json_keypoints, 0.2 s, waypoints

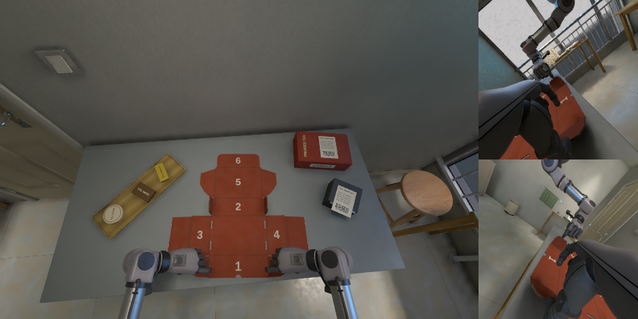R 221 -137 60, 0 30 -95, 0 95 30, 38, tips 16 9 115, 24 82 116, 5 44 74, -11 40 66, -27 38 59. L 219 143 60, 1 -30 -96, -1 96 -30, 39, tips 16 -9 115, 24 -82 116, 5 -44 74, -11 -40 66, -27 -38 60. Base. Head 0 63. Camera 223 0 905, 45 0 -89, 0 -100 0
{"right": {"points": [221.4, -173.5, 174.2, 221.3, -165.1, 51.0, 221.2, -109.5, 68.6], "thumb": [15.7, 9.5, 114.6], "index": [23.9, 81.8, 115.8], "middle": [5.0, 43.7, 74.0], "ring": [-11.3, 40.2, 65.9], "little": [-27.1, 37.8, 59.2]}, "left": {"points": [218.5, 178.6, 174.7, 219.0, 171.0, 51.4, 219.3, 115.1, 68.7], "thumb": [15.5, -9.4, 114.6], "index": [24.0, -82.2, 115.8], "middle": [5.0, -43.6, 74.1], "ring": [-11.3, -39.8, 66.1], "little": [-27.1, -37.8, 59.6]}, "base": [0.0, 0.0, 0.000], "head": [-0.001, 1.101]}

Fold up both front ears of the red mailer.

{"right": {"points": [221.6, -152.6, 188.9, 221.3, -141.2, 66.3, 221.2, -89.0, 83.5], "thumb": [15.5, 13.3, 113.9], "index": [24.3, 81.7, 115.8], "middle": [5.0, 43.7, 74.7], "ring": [-11.5, 40.1, 66.0], "little": [-27.4, 37.8, 59.3]}, "left": {"points": [218.6, 157.8, 189.3, 218.9, 147.0, 66.7, 219.2, 94.7, 83.6], "thumb": [15.3, -13.3, 113.9], "index": [24.3, -82.1, 115.9], "middle": [5.0, -43.6, 74.2], "ring": [-11.5, -40.2, 65.7], "little": [-27.4, -37.7, 59.0]}, "base": [0.1, 0.0, 0.000]}
